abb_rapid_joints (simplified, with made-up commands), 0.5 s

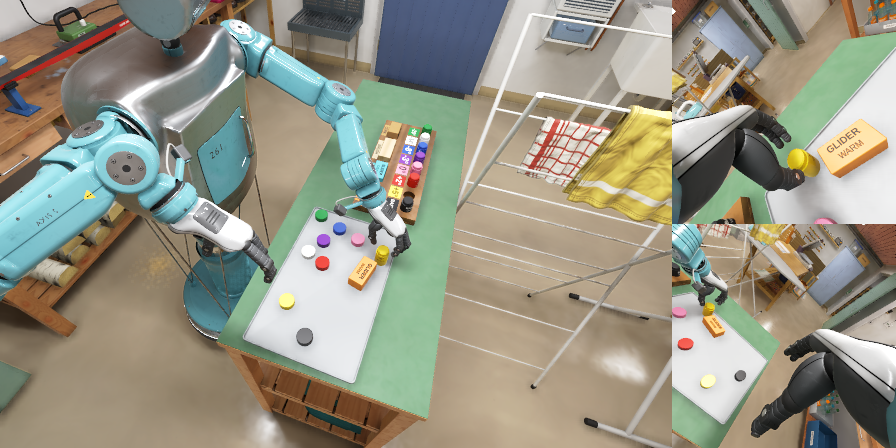R joints 111 89 -71 140 86 -87 51, 368 -330 308, 0 0 -100, 100 0 0, 96, tips 15 -12 123, 21 106 124, 4 106 125. L joints 76 5 -79 72 36 -71 59, 591 -42 78, 0 0 -100, -98 19 0, 45, tips 15 -17 124, 24 -77 126, 7 -77 125. Torso joints 301. Base. Camera 602 -576 797, -17 60 -78, 95 32 4
T_ROB_R: MoveAbsJ [110.6,89.1,-71.1,139.6,86.0,-87.1,50.6], v10, fine, tool0;
T_ROB_R: g_MoveTo 96.0;
T_ROB_R: Set_thumb [15.0,-12.0,123.1];
T_ROB_R: Set_index [21.2,105.6,124.2];
T_ROB_R: Set_middle [4.1,106.3,125.3];
T_ROB_L: MoveAbsJ [76.4,4.5,-79.4,72.2,36.0,-70.6,59.5], v10, fine, tool0;
T_ROB_L: g_MoveTo 45.5;
T_ROB_L: Set_thumb [14.8,-16.6,124.4];
T_ROB_L: Set_index [23.8,-77.1,125.8];
T_ROB_L: Set_middle [6.5,-77.0,125.2];
Set_torso [301.0];
Set_base [0.0,0.0,0.0];

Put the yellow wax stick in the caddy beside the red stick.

T_ROB_L: MoveAbsJ [73.6,3.8,-80.4,69.4,33.6,-67.2,59.8], v80, fine, tool0;
T_ROB_L: g_MoveTo 32.0;
T_ROB_L: Set_thumb [14.9,-23.6,124.4];
T_ROB_L: Set_index [23.8,-67.9,125.8];
T_ROB_L: Set_middle [6.5,-69.6,125.2];
